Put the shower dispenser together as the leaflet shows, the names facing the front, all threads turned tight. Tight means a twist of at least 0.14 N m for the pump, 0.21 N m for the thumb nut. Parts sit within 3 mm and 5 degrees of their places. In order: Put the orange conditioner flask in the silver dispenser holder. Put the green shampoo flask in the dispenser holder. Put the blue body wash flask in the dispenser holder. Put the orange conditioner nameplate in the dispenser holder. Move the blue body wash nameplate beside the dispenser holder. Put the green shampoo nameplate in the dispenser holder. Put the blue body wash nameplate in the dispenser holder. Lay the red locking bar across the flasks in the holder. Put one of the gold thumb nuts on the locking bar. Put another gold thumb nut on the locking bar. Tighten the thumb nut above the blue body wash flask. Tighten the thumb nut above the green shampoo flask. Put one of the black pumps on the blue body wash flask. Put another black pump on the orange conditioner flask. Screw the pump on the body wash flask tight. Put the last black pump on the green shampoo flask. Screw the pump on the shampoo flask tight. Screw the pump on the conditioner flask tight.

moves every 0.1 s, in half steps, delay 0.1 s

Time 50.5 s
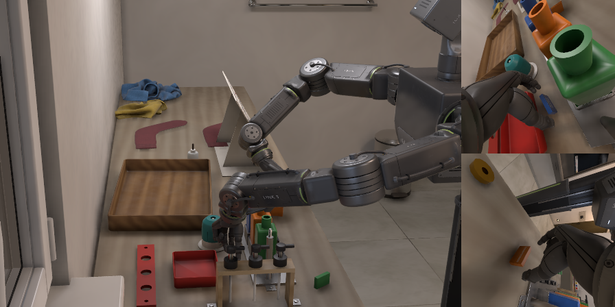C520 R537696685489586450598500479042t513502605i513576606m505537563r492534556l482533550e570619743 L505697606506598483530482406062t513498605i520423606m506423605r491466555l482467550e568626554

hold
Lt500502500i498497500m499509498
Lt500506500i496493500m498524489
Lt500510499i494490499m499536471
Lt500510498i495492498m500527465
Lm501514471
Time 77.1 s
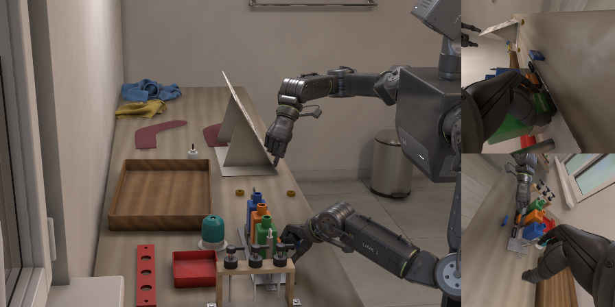C520 R537664675483598506469501405042t513502605i513576606m505536562r492534555l482533550e591627757 L538702609443582493513501401030t512491604i513434606m505463553r491465547l482465543e622675543

R543576384506464534500 L502494500t501505500m500500505r500501503l500501503
R543578384504464534500 L502464498500496498500m500500506r500501506l500502505e492500504
R541578386502466534500 L502430492500492494500m500500505e480496500
R539576392502468534500 L506402470502482484500m500500504l500500502e472484490
R535576402500470532500 L511392444506474474500m500500503r500500502l501500501e462462462
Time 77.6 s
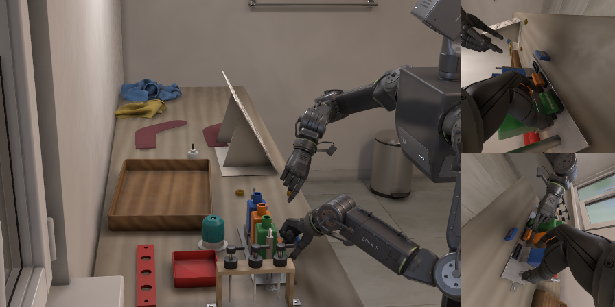C520 R544679652460591503493500400042t513502605i513576606m505536562r492534555l482533550e583643746 L538696608444583492516501401039t512496604i513425606m505463560r491466553l481467548e621675544

R529574420500472528500 L515394420508468468500l501500501e463430428
R525572440498476524500 L517400404510466464500r500500502l501500501e467400400
R516564462498482518500 L519404394510466464500l500500501e481376388
R510554480498488512500 L519406390512464464500l500500501e497360388
R506534494 L519408388514464464500e515360400
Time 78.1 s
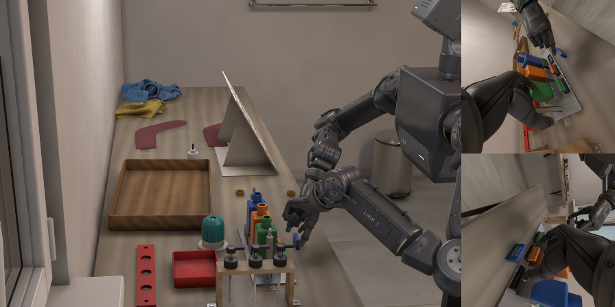C520 R548693638445583494510500400042t513502605i513576606m505536562r492534555l482533550e583657736 L541676591466593488536501407039t513496604i513425606m505463562r491466555l482467550e615662530

R504518500500496504500 L519408388518462464500e529364414
L519408386520462466500e541382432
L519410388520464468500e544402450
L519418400518468472500e542420464
L517432418516474476500e538426472
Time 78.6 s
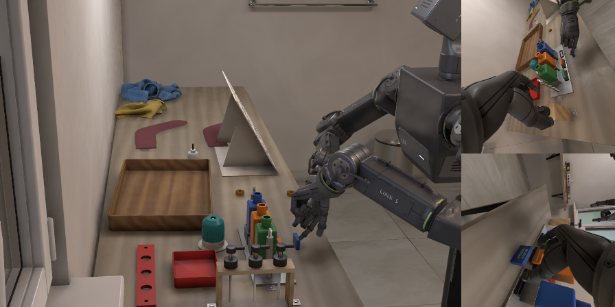C520 R548697637443582493512500401042t513502605i513576606m505536562r492534555l482533550e585659736 L546659569491599494559501419039t513496604i513425606m505463562r491466555l482467550e620636513

L513454446512482484500e528450482
L506474472
hold
hold
hold
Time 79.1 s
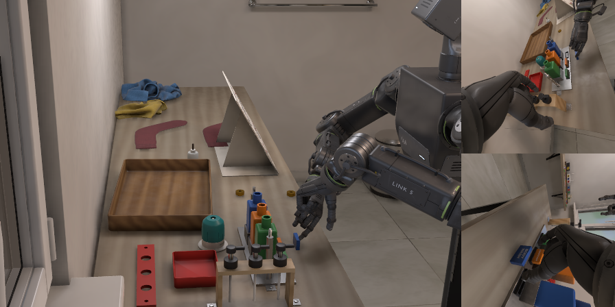C520 R548697637443582493512500401042t513502605i513576606m505536562r492534555l482533550e585659736 L548651560500600501567500425039t513496604i513425606m505463562r491466555l482467550e626626510

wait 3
R500498502 L502500504
hold
hold
L502498502
R502500502
hold
hold
R502516500500502500500t500504500i500496500
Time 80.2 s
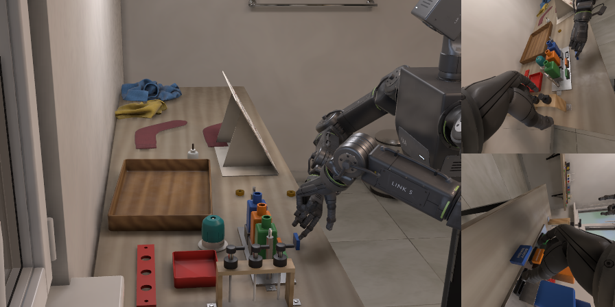C520 R548697637443582493512500401042t513502605i513576606m505536562r492534555l482533550e585658736 L548651561500600501567500425039t513496604i513425606m505463562r491466555l482467550e625626510

R502532500
R502540500500504500500i500496500
R500534500500502500500t500503500i500496500
R502520500t500503500i500496500
Rt500503500i500496500
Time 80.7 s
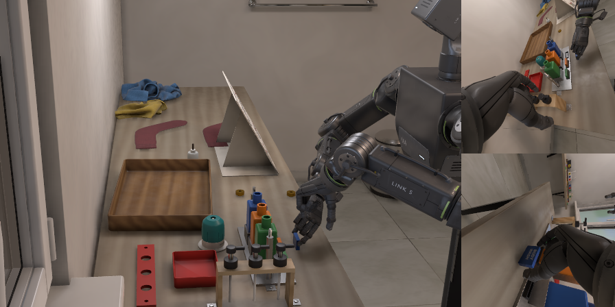C520 R548702637443582494510500401034t513507605i513570606m505536562r492534555l482533550e586661735 L548651561500600501567500425039t513496604i513425606m505463562r491466555l482467550e625626510

Rt500503500i500495500
Rt500503500i500495500
Rt500504500i500495500
Rt500504500i500495500
Rt500503500
Rt501509499i501491498m500500498r500500499l500500499
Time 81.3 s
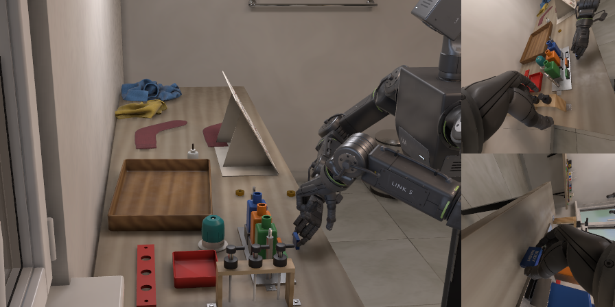C520 R548703637443582494511500401027t513510605i513564606m505536562r492534555l482533550e587661735 L548651561500600501567500425039t513496604i513425606m505463562r491466555l482467550e625626510

R500496502t501516498i502485497m500500497r500500497l500500498
R500488502500500502500t501517497i502484496l501500498
R494470504502500506500t501518497i502483496m500500497r500500498l501501498
R488452508506500512500r500500498l501501498
R470448514510498520500m500500497r500500498l500500498
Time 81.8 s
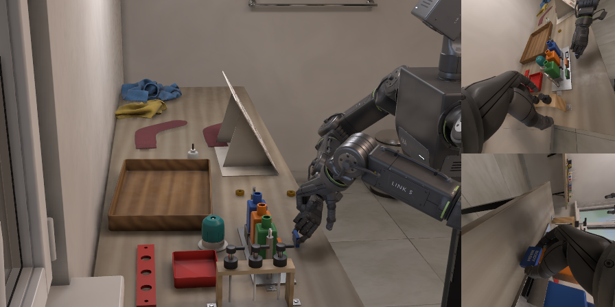C520 R547701637442581494511501401025t513512605i514563605m505536558r492534552l483533547e586661735 L548651561500600501567500425039t513496604i513425606m505463562r491466555l482467550e625626510

R456454522512498526500r500500498l500500498
R446468525512498526500
R446484525512496524500m500500498r500500498l500500498
R458502522510496522500
R470518516508498518500
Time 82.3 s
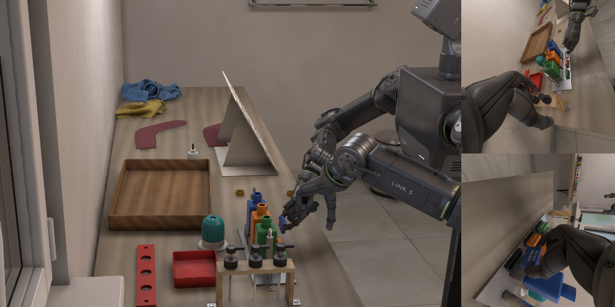C520 R538693642430571499512510401025t513512605i514563605m505536555r492534549l482534544e583657736 L548651561500600501567500425039t513496604i513425606m505463562r491466555l482467550e625626510

R484524510i501483496m500501498r500501499l500501499
R494524506502500506500
R500516502
hold
Rm500501500r500501499l500501499
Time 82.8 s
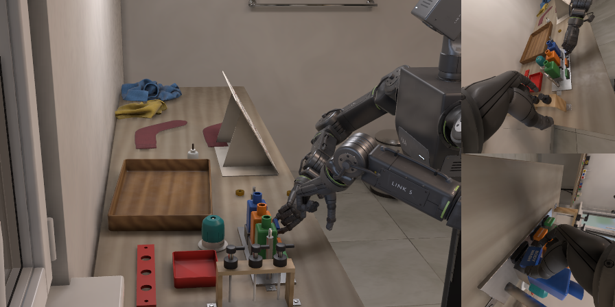C520 R535697643425566500512514402026t513512605i513563605m505537553r492535548l482534543e584657736 L548651561500600501567500425039t513496604i513425606m505463562r491466555l482467550e625626510

hold
hold
R502502500
R502504498502502498500
R502506498
R502506500
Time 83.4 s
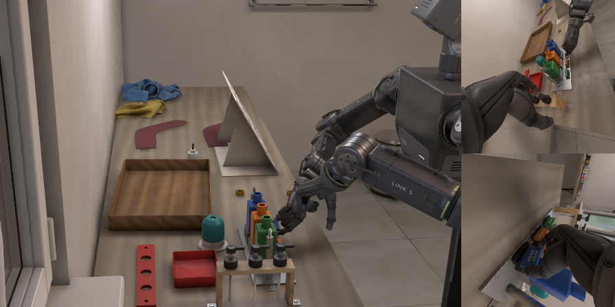C520 R535698643425567501511514402026t513512605i513563605m505538553r492536547l482535542e584658736 L548651561500600501567500425039t513496604i513425606m505463562r491466555l482467550e625626510

R502506500
R504506500
R504504498500500496500
R504502496500500490500
R500500496500502478500
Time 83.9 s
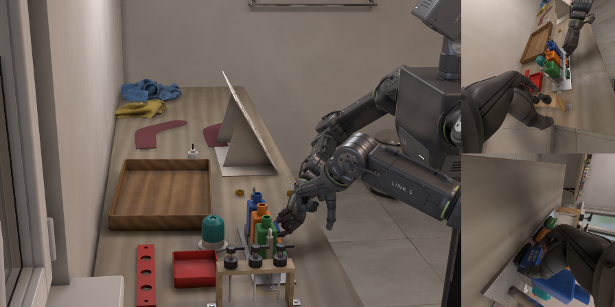C520 R535699642426568502511514402026t513512605i513563605m505538553r492536547l482535542e584659735 L548651561500600501567500425039t513496604i513425606m505463562r491466555l482467550e625626510

R494500498500504466500
R492502502494504464500
R492504504488504470500
R494506506484502480500
R498506508482500490500
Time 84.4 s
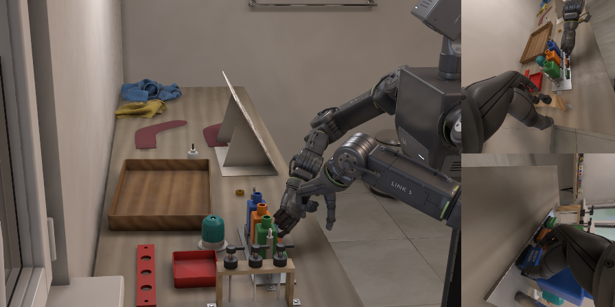C520 R534700642440580501511510401026t513511605i513563605m505538553r492536547l482535542e580656734 L548651561500600501567500425039t513496604i513425606m505463562r491466555l482467550e625626510

R498506508486500496500
R500504508488500498500
hold
hold
R500502502
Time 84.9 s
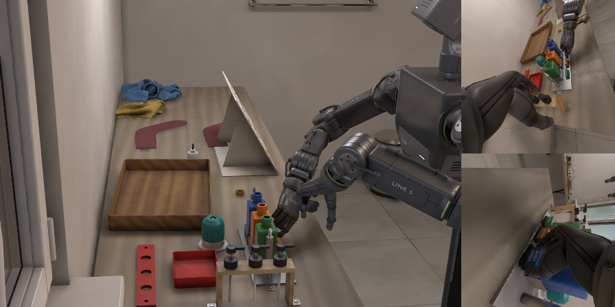C520 R534701643444583494511500401026t512512605i513563605m505538553r492536547l482535542e581654737 L548651561500600501567500425039t513496604i513425606m505463562r491466555l482467550e625626510

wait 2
Rt501509499i500491499
Rt501500500i500500501
Rt500499500i500501500
Rt500498500i501501500
Rt500498500i501501499
